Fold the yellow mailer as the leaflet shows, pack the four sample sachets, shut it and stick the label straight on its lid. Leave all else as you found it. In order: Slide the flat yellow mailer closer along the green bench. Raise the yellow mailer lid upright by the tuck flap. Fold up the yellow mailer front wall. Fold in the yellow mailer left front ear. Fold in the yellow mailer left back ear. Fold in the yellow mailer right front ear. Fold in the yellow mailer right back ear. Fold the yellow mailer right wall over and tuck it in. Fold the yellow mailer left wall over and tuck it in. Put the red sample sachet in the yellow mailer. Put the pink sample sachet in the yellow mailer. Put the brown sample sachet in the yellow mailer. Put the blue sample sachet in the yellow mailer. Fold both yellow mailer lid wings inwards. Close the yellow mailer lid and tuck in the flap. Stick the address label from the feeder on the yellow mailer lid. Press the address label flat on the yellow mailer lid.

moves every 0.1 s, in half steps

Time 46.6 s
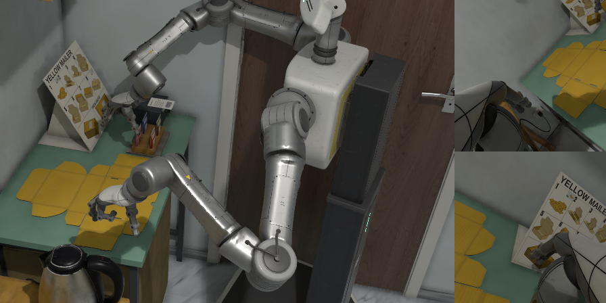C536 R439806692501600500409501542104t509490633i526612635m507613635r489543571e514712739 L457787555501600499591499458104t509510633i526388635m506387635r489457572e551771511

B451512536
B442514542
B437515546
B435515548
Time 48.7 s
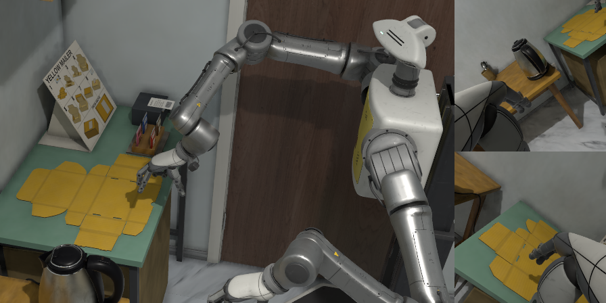C536 R479806616500600500401500516104t509490633i526612635m507613635r489543571e539712680 L533787489500600500599500484104t509510633i526388635m506387635r489457572e638771472

R506500499497502499500
R514508488488504495500
R527518474475508491500e499520510
R541524459460514486500e497530515
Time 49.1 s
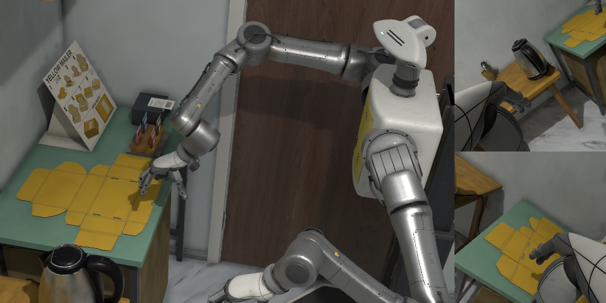C536 R481808612503600492402505519104t509490633i526612635m507613635r489543571e539714681 L533787489500600500599500484104t509510633i526388635m506387635r489457572e638771472

R555526442446522477500e499542528
R565522428432530469500e500552532
R573512416421538461500e502560540
R575494413411548451500e506572549
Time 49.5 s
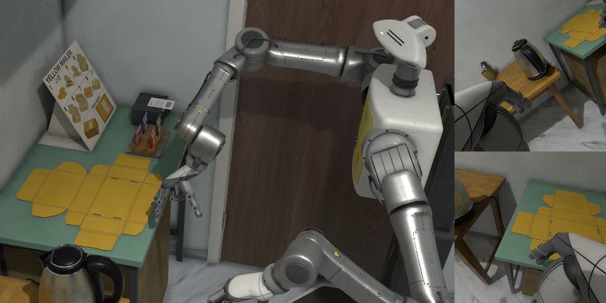C536 R494812596516584449411535529104t509490633i526612635m506613635r489543571e539723687 L533787489500600500599500484104t509510633i526388635m506387635r489457572e638771472

R572472415401558440500e511584553
R559448421394568428500e519586563
R541424441388576418500e525594562
R515408469384582406500e535606568
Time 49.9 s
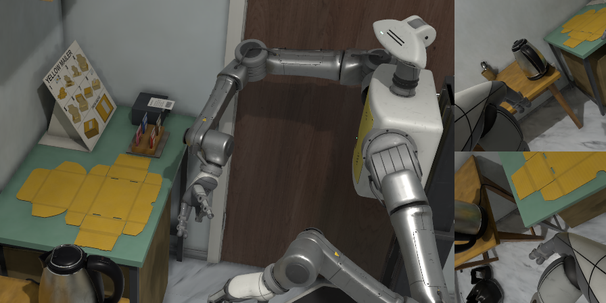C536 R505800578505522402454587517104t509490633i526612635m506613635r489543571e542738699 L534787489500600500599500484104t509510633i526388635m506387635r489457572e638771472

R487396505381586397500e545608573
R460398547375590386500
R433400594368592381500e567614575
R410410643360594379500e578614576
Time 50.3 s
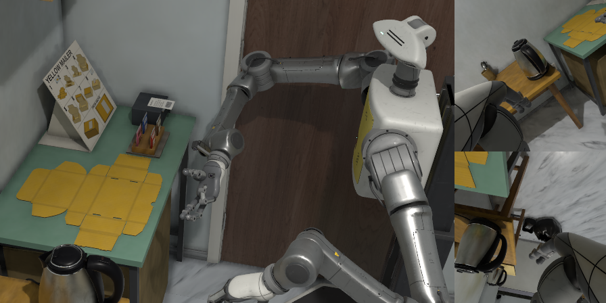C536 R494777586436466431516582445104t509490633i526612635m506613635r489543571e550755713 L533787489500600500599500484104t509510633i526388635m506387635r489457572e638771472

R396422692353594382500e584602573
R398440725353592391500e579578568
R415460734364588406500e571554562
R439478725377582422500e561536553
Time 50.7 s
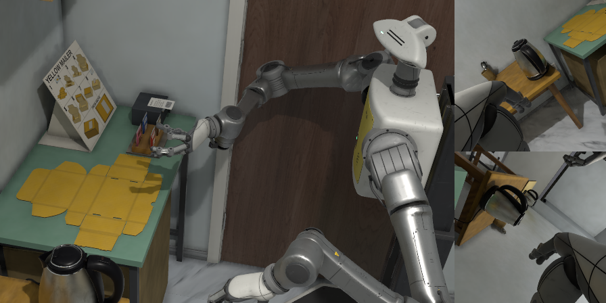C536 R472767631401507509491486401104t509490633i526612635m506613635r489543571e565768728 L534787489500600500599500484104t509510633i526388635m506387635r489457572e638771472

R466492708392578432500e553522546
R491504687404572439500e544512542
R512514662414566444500e540504540
R531520638425560450500e538500536
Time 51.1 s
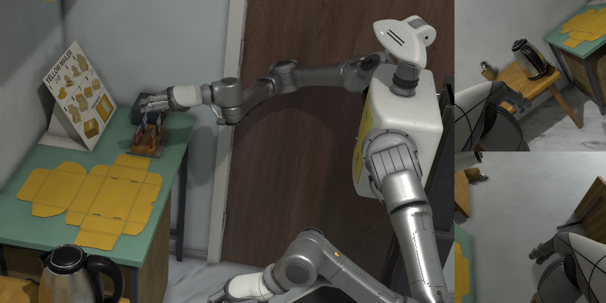C536 R470770670428563528434447447104t509490633i526612635m506613635r489543571e575770738 L534787489500600500599500484104t509510633i526388635m506387635r489457572e638771472

R543522616436554455500e534496534
R549522594447546458500e530496529
R552520574456540462500e525494525
R503500505497500499500
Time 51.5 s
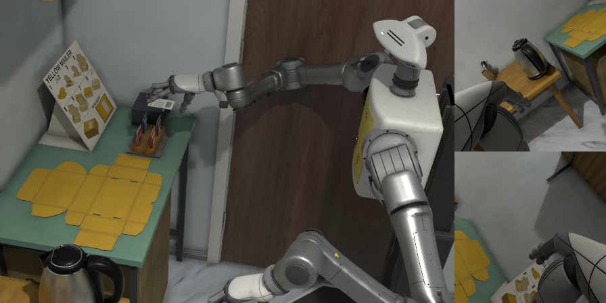C536 R476773683447582521416451477104t509490633i526612635m506613635r489543571e580770742 L534787489500600500599500484104t509510633i526388635m506387635r489457572e638771472

R503500505497500499500
hold
hold
hold
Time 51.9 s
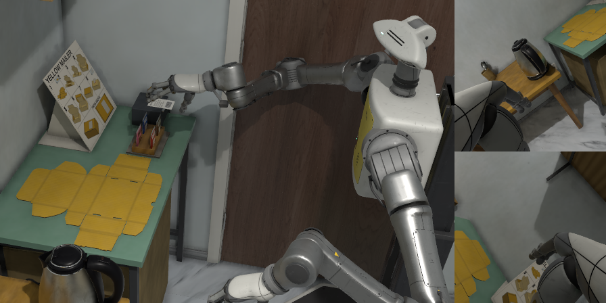C536 R476774683447582521415451478104t509490633i526612635m506613635r489543571e580770742 L533787489500600500599500484104t509510633i526388635m506387635r489457572e638771472

Re499508494
Re501542472
Re503574448
Re504590429
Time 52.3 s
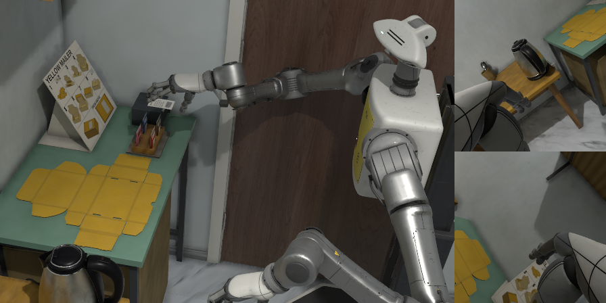C536 R476774684447583520415451478104t509490633i526612635m506613635r489543571e581778738 L534787489500600500599500484104t509510633i526388635m506387635r489457572e638771472

R502498499e505590417
Re504586409
Re502576401
Re501568394
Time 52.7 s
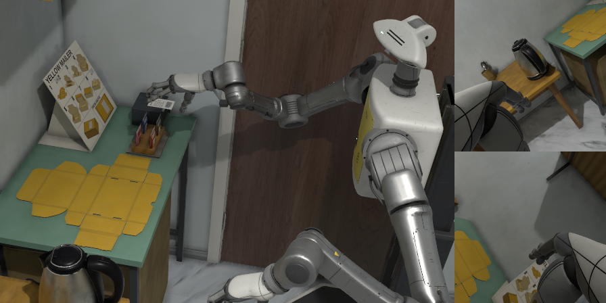C536 R476774684447583520415451478104t509490633i526612635m506613635r489543571e582795720 L533787489500600500599500484104t509510633i526388635m506387635r489457572e638771472

Re500560388
Re497550383
Re495538379
Re495526391
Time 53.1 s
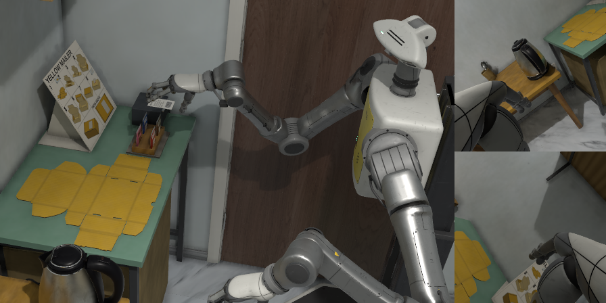C536 R476774684447583520416451478104t509490633i526612635m506613635r489543571e582805698 L533787489500600500599500484104t509510633i526388635m506387635r489457572e638771472

hold
Re497504474
hold
hold
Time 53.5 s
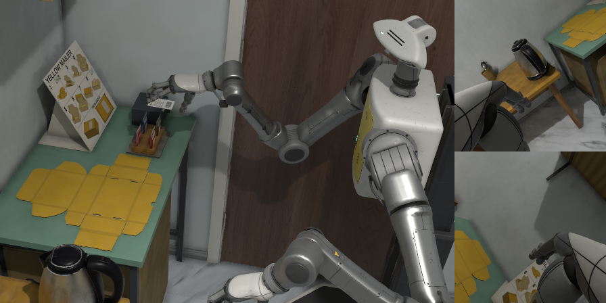C536 R476774684447582520415451478104t509490633i526612635m506613635r489543571e581807689 L534787489500600500599500484104t509510633i526388635m506387635r489457572e638771472

hold
R515502515492508493500e498496513 L473496533500500504500t501495501i500504501m500503500
R529506527482516485500e497492527 L443494566501500506500t501491501i500508501m500507500
R534508536479520479500e495488537 L426490584501500506500t502489500i500510500m500510500
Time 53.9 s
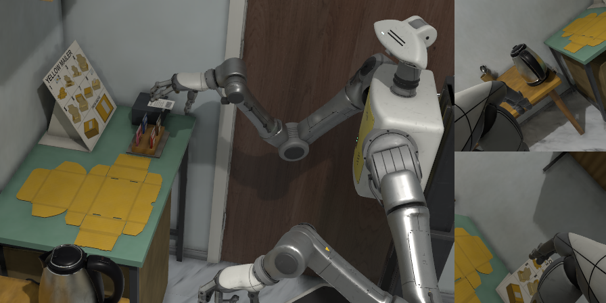C536 R480775687454587518411456488104t509490633i526612635m506613635r489543571e581806692 L526786497498600501599502484093t510503634i526394636m506393635r489457572e632771471

R534508536479520479500e494486540 L426490584501500506500t502490500i500510500m500511500
R535508535479520479500e494486540 L427490584500500509500t502491500i500509500m500511500
R535508535478520480500e495486537 L430492584500500509500t501496500i500504500m500505500
R535506535478520480500e494488522 L432490588501500511500t501497500i500503500m500505500
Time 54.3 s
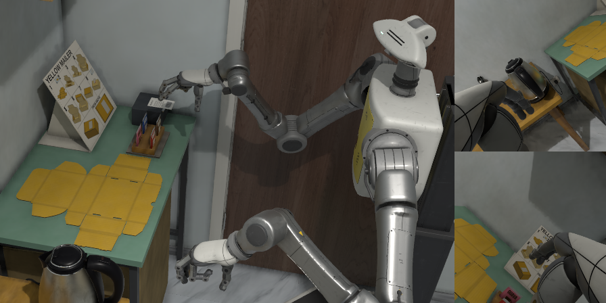C536 R487777693469595509405468506104t509490633i526612635m506613635r489543571e581804699 L511785514494600501599506484073t511493634i526404636m506404635r489457572e613771471

R532506533480520481500 L436490590503500510500t500498500i500499500m500501500
R521504522489512488500 L442490594502502508500t500490500i500504500m500505500r500499498
L446490596502502508500t500499500i500501500m500501500r500500499e402524538
L450490600502500508500t500496500i500502500m500503500
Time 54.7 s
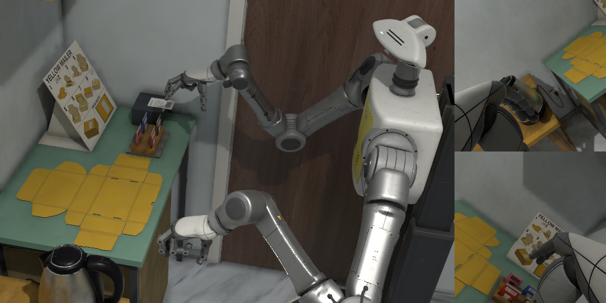C536 R490778697476597504404475515104t509490633i526612635m506613635r489543571e580803700 L498784533489599502598512484066t512489634i526406636m506407635r489457571e593774476

L454490603502500508500t499504500m500499500r500500501
L459490605502500508500
L465490606502500508500
L469488606501500506500
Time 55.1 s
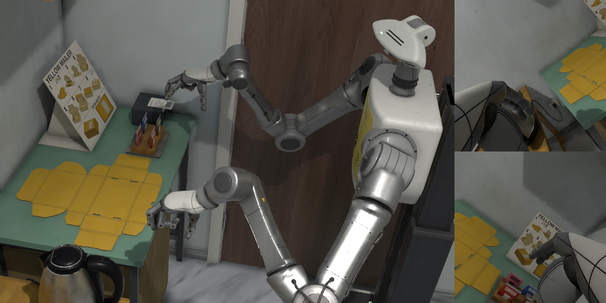C536 R490778697476597505404475515104t509490633i526612635m506613635r489543571e580803700 L490782551485599502598516485068t512491634i526406636m506407635r489456571e575779488

L470488608501502506500
L473488609501502506500
L473490609501500506500
L475488608501500506500
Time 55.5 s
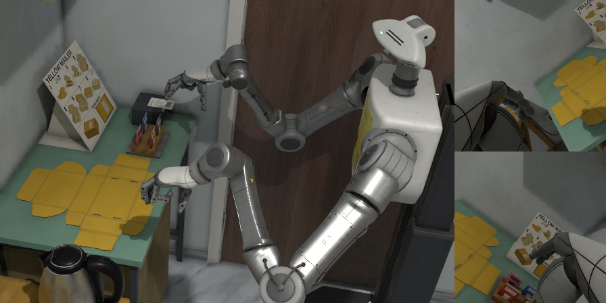C536 R490778697476597505404475515104t509490633i526612635m506613635r489543571e580803700 L483780576481598503597520485069t512491634i526406636m506406635r489456571e558782504

L473490609502500508500
L474490606
L475490600501500506500
L486492565
